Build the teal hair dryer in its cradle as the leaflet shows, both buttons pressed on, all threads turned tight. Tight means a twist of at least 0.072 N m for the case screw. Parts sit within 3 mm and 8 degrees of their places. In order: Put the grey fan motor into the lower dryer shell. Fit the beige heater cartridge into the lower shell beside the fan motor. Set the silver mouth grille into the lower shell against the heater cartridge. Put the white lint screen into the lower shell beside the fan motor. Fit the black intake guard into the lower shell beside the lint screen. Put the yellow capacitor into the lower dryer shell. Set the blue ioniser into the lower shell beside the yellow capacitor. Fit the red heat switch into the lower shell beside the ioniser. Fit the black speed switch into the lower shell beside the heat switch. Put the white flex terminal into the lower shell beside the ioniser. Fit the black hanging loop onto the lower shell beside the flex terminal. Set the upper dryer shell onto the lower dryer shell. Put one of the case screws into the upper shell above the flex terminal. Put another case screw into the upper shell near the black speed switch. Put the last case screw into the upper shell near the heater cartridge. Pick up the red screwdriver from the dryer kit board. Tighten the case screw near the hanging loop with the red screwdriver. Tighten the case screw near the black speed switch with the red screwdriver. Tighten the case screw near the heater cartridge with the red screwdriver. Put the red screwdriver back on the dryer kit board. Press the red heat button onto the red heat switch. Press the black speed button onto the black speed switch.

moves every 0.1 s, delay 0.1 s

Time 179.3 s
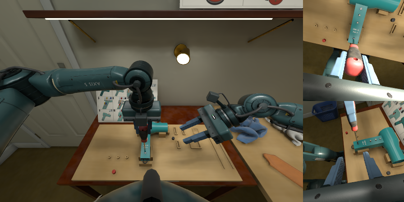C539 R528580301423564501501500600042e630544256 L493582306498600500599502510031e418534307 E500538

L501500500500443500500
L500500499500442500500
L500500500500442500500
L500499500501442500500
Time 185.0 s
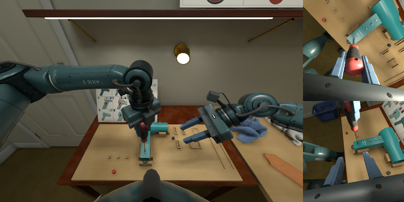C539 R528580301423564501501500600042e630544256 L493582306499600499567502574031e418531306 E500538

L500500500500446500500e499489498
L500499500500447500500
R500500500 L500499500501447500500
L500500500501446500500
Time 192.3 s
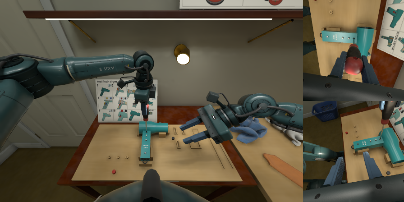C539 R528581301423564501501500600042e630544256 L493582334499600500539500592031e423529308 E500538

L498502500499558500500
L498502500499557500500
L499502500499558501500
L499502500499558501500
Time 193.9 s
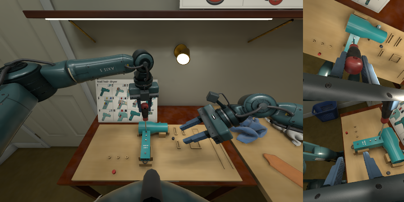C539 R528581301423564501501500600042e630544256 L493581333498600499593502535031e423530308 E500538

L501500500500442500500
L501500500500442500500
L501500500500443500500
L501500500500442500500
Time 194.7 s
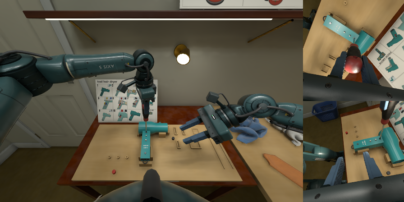C539 R528581301423564501501500600042e630544256 L493581334499600499458500591031e423526307 E500538

L501500501500442501500
L501500501500442501500
L500500500500443500500
L499500500500443500500e502490498
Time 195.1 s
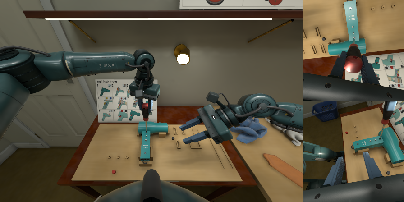C539 R527581301423564501501500600042e630544256 L493581334499600500401499514031e424522306 E500538

L499500500500442500500
L500500500499442500500
L500500500499446500500
L500500500499466500500
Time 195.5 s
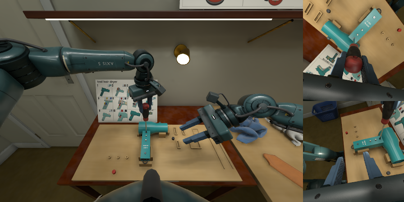C539 R528581301423564501501500600042e630544256 L493581334499600500419499442031e424519305 E500538

hold
hold
L500500499499500500500
hold
L500500499499499500500
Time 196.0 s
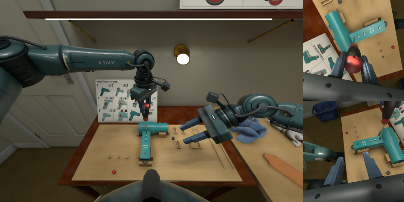C539 R528581301423564501501500600042e630544256 L493581334498600500440499420031e424518305 E500538

L500500500499496500500
L500499500499493500500
L500493499
L500487499500501500500
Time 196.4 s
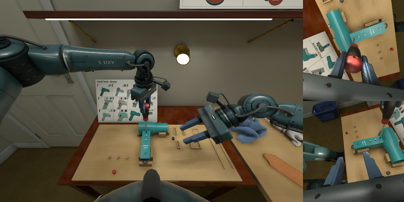C539 R528581301423564501501500600042e630544256 L493581334498600500445499416031e425518305 E500538

L500490501500505500500
L500497502500507500500
hold
hold
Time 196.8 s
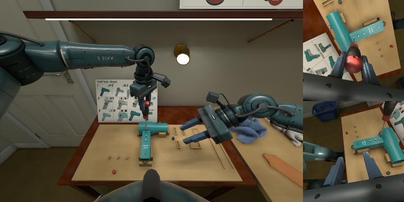C539 R528581301423564501501500600042e630544256 L493578334498600500439499420031e425517305 E500538

L500500500
hold
L500501500
L500504500
L500507500
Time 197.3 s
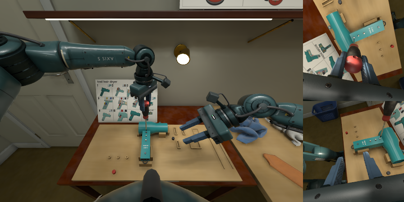C539 R528581301423564501501500600042e630544256 L493578334498600500439499420031e425517305 E500538

L500508500
L500508500500504500500
L500505500500525499500
L501502500500546499500
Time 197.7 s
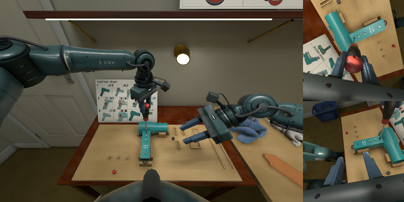C539 R528581301423564501501500600042e630544256 L493581335498600500434499425031e425519305 E500538

L501502499500556499500
L501502499500558499500
L501502499500558499500e498506501
L501502499500558500500
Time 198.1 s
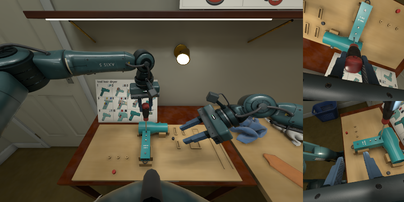C539 R528581301423564501501500600042e630544256 L493581334499600500400499498031e424522306 E500538

L501502498500558500500
L500502498500558499500
L499502499500558499500
L499502499499558499500
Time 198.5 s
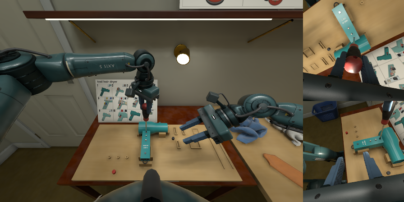C539 R528581301423564501501500600042e630544256 L493581334499600500434500575031e424525307 E500538

L499502499499558500500
L499502499500558500500e498503500
L499502499500558500500
L499502500499558500500
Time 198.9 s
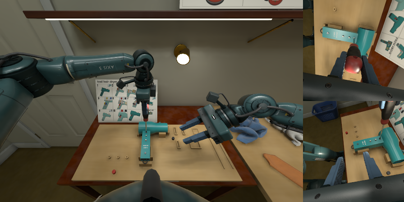C539 R528581301423564501501500600042e630544256 L493581333499600500515501599031e423527307 E500538

L499502500499558500500
L498502500500558500500
L498502500500558500500
L499502501499558500500
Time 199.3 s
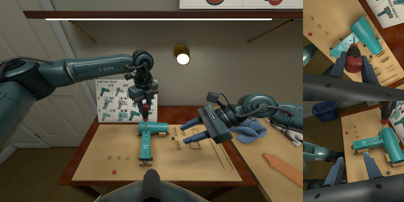C539 R528581301423564501501500600042e630544256 L493581333499600500591501542031e422530308 E500538

L499502502499558500500
L499502501500558500500e499502500
L499502501500558500500
L500502501500555500500
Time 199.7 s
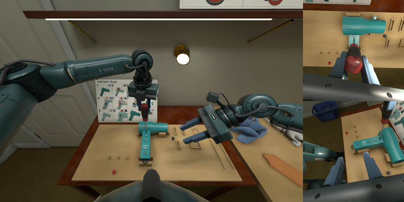C539 R528581301423564501501500600042e630544256 L492581334499600500595501468031e422531308 E500538

L500499501500534500500
L500497500500508500500
L500497500500478500500
L500498499500454501500
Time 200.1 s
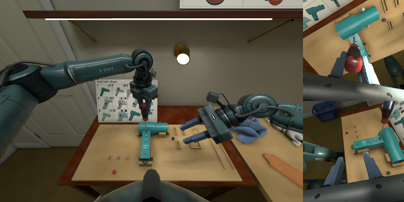C539 R528581301423564501501500600042e630544256 L492581334499600500583501445031e422532308 E500538

L500499499500444501500
L500499499500443500500
L501500498500443499500e500493499
L501500498500442500500
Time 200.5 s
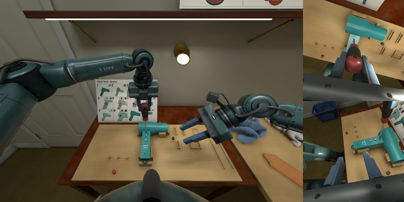C539 R528581301423564501501500600042e630544256 L492580333498600499596502527031e423530307 E500538

L501499499500442500500
L501500500500442500500
L501500500500442500500
L502499500500442500500
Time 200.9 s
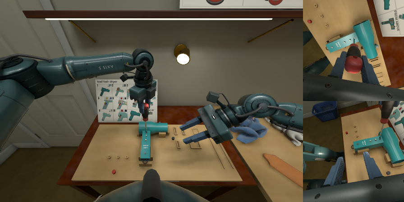C539 R528581301423564501501500600042e630544256 L493580333499600499550502586031e423528307 E500538

L502499500500442500500
L501500500500442500500
L501500501500442500500e500491498
L501500501500443500500
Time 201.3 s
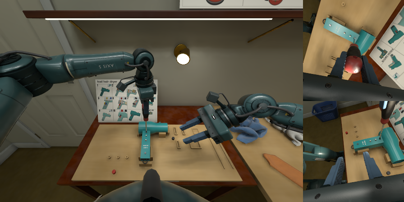C539 R528581301423564501501500600042e630544256 L493580333499600499456501590031e423525307 E500538

L501500501500442501500
L501500502500442501500
L500500502500442500500
L499500501500443500500
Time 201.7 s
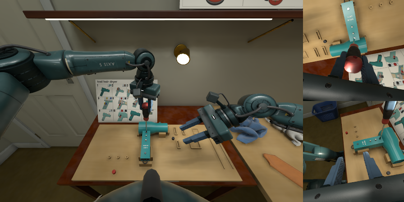C539 R528581301423564501501500600042e630544256 L494581334499600499406499534031e424523306 E500538

L499499501500442500500
L500499501500442500500
L499500500500442501500e502489497
L499500500500446501500
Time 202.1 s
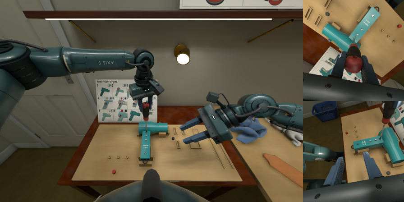C539 R528581301423564501501500600042e630544256 L493581334499600500414499449031e424520306 E500538

L499499500500467500500
L500499501500488500500
hold
L500500500
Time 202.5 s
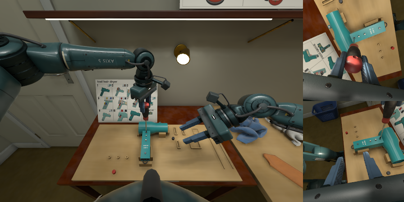C539 R528581301423564501501500600042e631544256 L493580335499600500442499419031e425517305 E500538

hold
L500503499
L500505499500504500500
L500504499500524500500
L501502499500546499500
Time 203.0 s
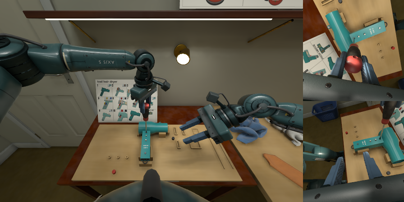C539 R528581301423564501501500600042e630544256 L493581334498600500440499420031e425517305 E500538

L501502499499556500500
L501502499499558500500
L501502499500559499500e497507501
L500502498500559499500
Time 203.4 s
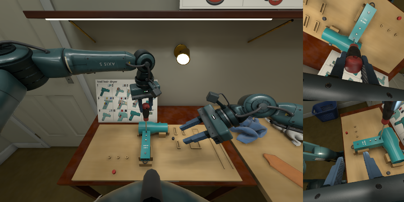C539 R528581301423564501501500600042e630544256 L494581334498600500401498484031e424521306 E500538

L500502498499559499500
L500502498499559500500
L500502498499558500500
L499502498499558500500
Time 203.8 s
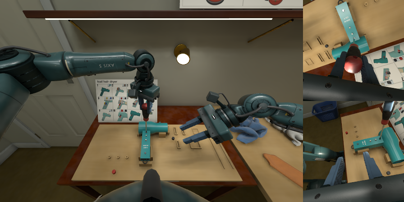C539 R528580301423564501501500600042e630544256 L494581333499600500433499574031e423525307 E500538

L499502499499559499500e498506501
L499502499499559500500
L499502499499559500500
L498502499499559500500
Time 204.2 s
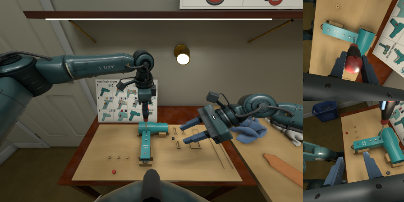C539 R528581301423564501501500600042e631544256 L493581333499600500503500600031e423527307 E500538

L498502500499558500500
L498502500499558500500
L499502500499558500500e498504500
L499502500499559500500
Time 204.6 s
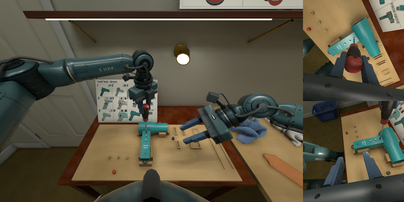C539 R528581301423564501501500600042e630544256 L492581333499600500585501553031e422530307 E500538

L499502501499559500500
L499502501499558500500
L499502501499558500500
L500501501500555500500
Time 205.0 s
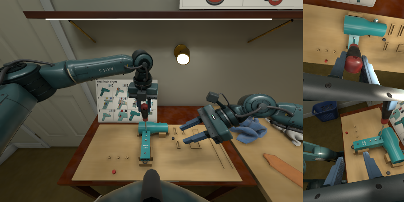C539 R528581301423564501501500600042e630544256 L492582334499600500595501468031e422532308 E500538

L500499500500534500500
L500497500500508501500
L500496499499478501500e501492499
L499497499499454500500
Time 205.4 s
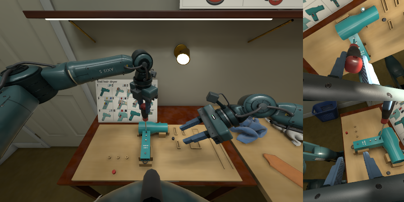C539 R528581301423564501501500600042e630544256 L492581334498600500578501438031e423531308 E500538

L500499499500444500500
L500500499500442500500
L501500498500443500500
L501500498500443500500
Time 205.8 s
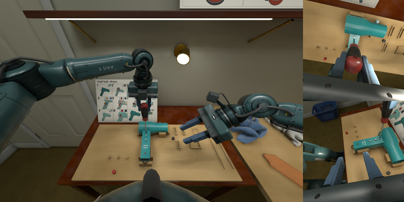C539 R528581301423564501501500600042e630544256 L492580333499600499599502517031e422529307 E500538

L501500499500442500500
L501500500500442500500
L502500500500442500500
L502499500500442500500e502491499
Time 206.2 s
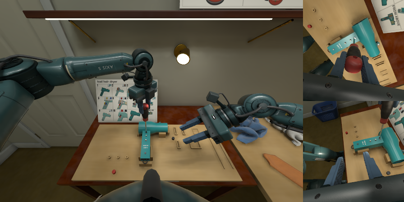C539 R528581301423564501501500600042e630544256 L493581333499600499550502586031e423528307 E500538

L501499500500442500500
L501500500500442500500
L501500501500443501500
L501500501500442501500
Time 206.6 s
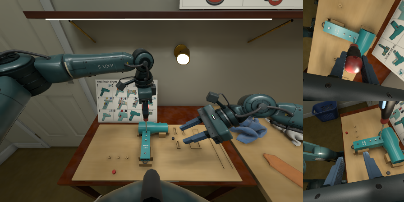C539 R528581301423564501501500600042e630544256 L493581333499600499466501594031e423525307 E500538

L501500501500442500500
L501500501500442500500
L500499502500442500500e502490498
L500499501500442500500
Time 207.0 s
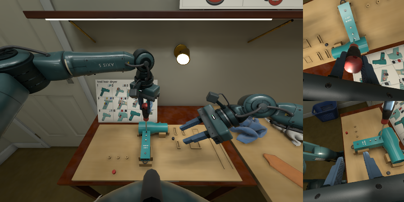C539 R528581301423564501501500600042e630544256 L494581334499600499406500533031e424522306 E500538

L500499501500442500500
L499500501500442501500
L499500501500443501500
L499500500500447500500
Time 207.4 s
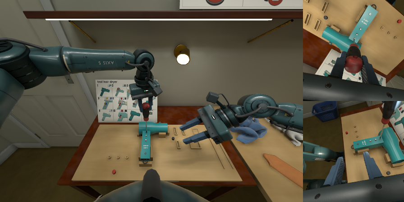C539 R528581301423564501501500600042e630544256 L493581334499600500409499458031e424519305 E500538

L499500500500466500500
L499500501500488500500
hold
L500499500
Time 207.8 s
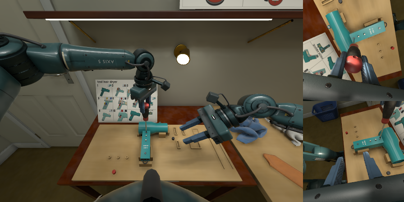C539 R528581301423564501501500600042e630544256 L493581334499600500442499419031e425517305 E500538

L500499500500500500500
hold
L500501500
L500504499
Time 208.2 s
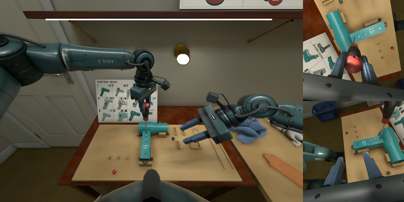C539 R528581301423564501501500600042e630544256 L493581334499600500442499419031e425517305 E500538

L500504499500513500500
L501502499500536500500
L501501500500552500500e498506501
L501501499499557500500
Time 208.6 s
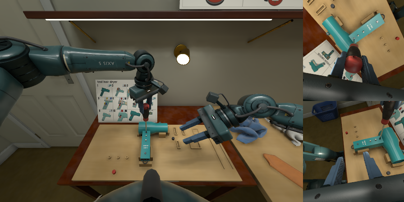C539 R528581301423564501501500600042e630544256 L493582334499600500417499444031e424519305 E500538

L501501499499558500500
L500501498500558499500
L500501498500558499500
L500501499499558500500
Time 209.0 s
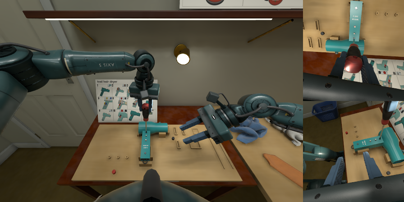C539 R528581301423564501501500600042e630544256 L493581334499600500404499528031e424522306 E500538

L500501499499558500500e499505501
L499501498499558500500
L499501498499558499500
L499501499499558500500
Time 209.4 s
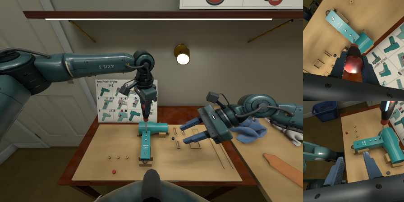C539 R528581301423564501501500600042e630544256 L493582333499600500471500596031e423525307 E500538

L499501499499558500500
L499501499499557500500
L498501499499557500500e498504500
L498501500499558500500
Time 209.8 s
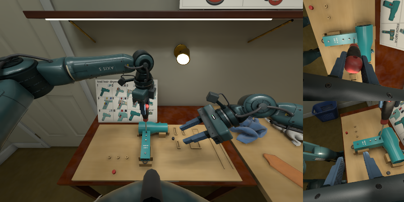C539 R528581301423564501501500600042e630544256 L493581333499600500555501584031e422528307 E500538

L498501500499558500500
L499501500499558500500
L499501501499558501500
L499501501499558501500
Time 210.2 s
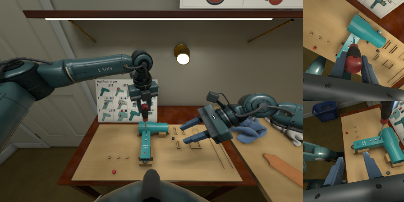C539 R528580301423564501501500600042e630544256 L492581333499600500598501522031e422530307 E500538

L499501501499558501500e502502501
L499501501499558500500
L500500501499545501500
L500497500499521501500
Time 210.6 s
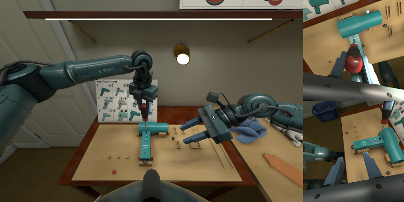C539 R528581301423564501501500600042e630544256 L492582334499600500577501436031e422532308 E500538

L500496499500492501500
L499496498500464500500
L500498499500448500500
L500499499500443500500e500493499
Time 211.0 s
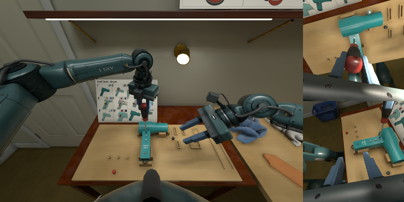C539 R528581301423564501501500600042e630544256 L492581333498600499596501473031e422531308 E500538

L501500499500442500500
L501500499500442500500
L501500499500442500500
L501500499500442500500
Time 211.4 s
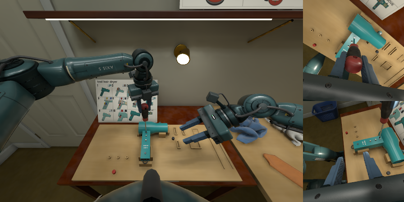C539 R528581301423564501501500600042e630544256 L492581333498600499588502548031e422529307 E500538

L501499499500443500500
L502499500500443500500e500491498
L502500500500442500500
L501500501500442500500
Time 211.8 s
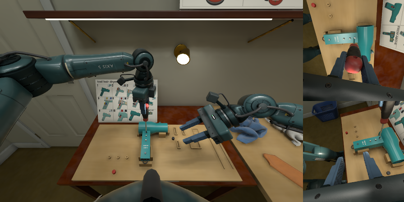C539 R528581301423564501501500600042e630544256 L493581333499600499509501600031e423526307 E500538

L501500501500442500500
L501500501500442500500
L501499501500442501500
L501499501500442501500
